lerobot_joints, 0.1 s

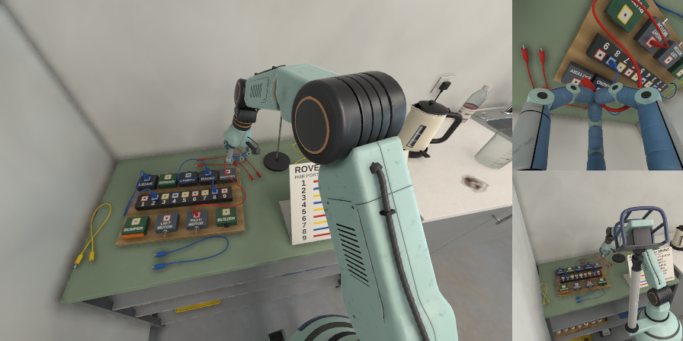R joints -12 33 77 17 60 -87, 574 188 1061, 4 28 -96, -2 96 28, 3, tips 0 -13 136, 8 0 134, -7 0 133. Torso joints 302. Base. Camera 49 195 1554, 67 -12 -73, -18 -98 0
{"j1.pos": -11.8, "j2.pos": 33.1, "j3.pos": 76.5, "j4.pos": 16.7, "j5.pos": 60.1, "j6.pos": -86.7, "grip.pos": 2, "thumb_x.pos": 0.0, "thumb_y.pos": -13.3, "thumb_z.pos": 136.3, "index_x.pos": 8.2, "index_y.pos": -0.5, "index_z.pos": 133.7, "middle_x.pos": -7.3, "middle_y.pos": 0.3, "middle_z.pos": 133.3, "t1.pos": 301.6, "forward.pos": 0.0, "left.pos": 0.0, "turn_left.pos": 0.0}

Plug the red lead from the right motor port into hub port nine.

{"j1.pos": -12.8, "j2.pos": 36.8, "j3.pos": 79.8, "j4.pos": 24.7, "j5.pos": 55.0, "j6.pos": -89.2, "grip.pos": 0, "thumb_x.pos": 0.0, "thumb_y.pos": -9.7, "thumb_z.pos": 133.4, "index_x.pos": 0.5, "index_y.pos": -1.6, "index_z.pos": 129.0, "middle_x.pos": 0.8, "middle_y.pos": -1.6, "middle_z.pos": 127.6, "t1.pos": 301.6, "forward.pos": 0.1, "left.pos": -0.1, "turn_left.pos": 0.0}
